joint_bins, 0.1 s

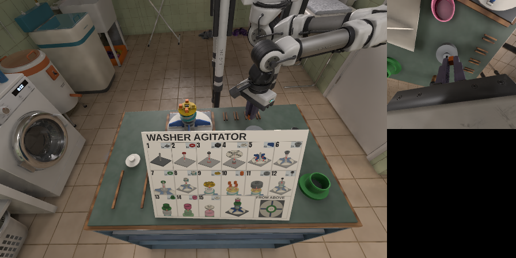R joints -54 106 83 135 74 84 -26, 560 -91 151, 0 0 -100, -82 -57 0, 11. Torso joints 680. Base. Camera 996 -269 627, -62 -5 -78, 0 100 -7

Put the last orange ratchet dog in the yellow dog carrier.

142 131 124 124 123 130 129 0 128 128 128 128
